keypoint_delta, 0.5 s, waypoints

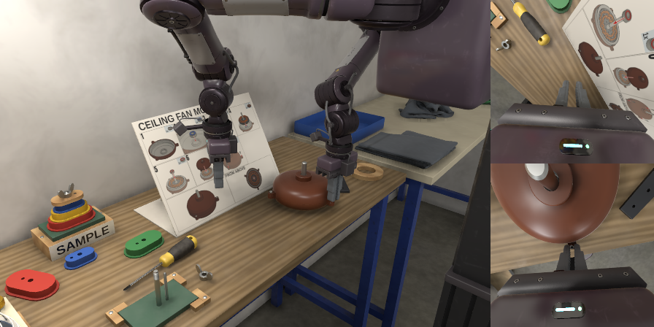R 243 524 963, 0 100 0, 78 0 62, 8. L -63 445 888, 0 100 1, -16 -1 99, 13. Base. Camera 577, 0 41 91, 100 -1 0

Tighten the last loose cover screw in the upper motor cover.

R498501499483499500518499499 L500500500 B500500500
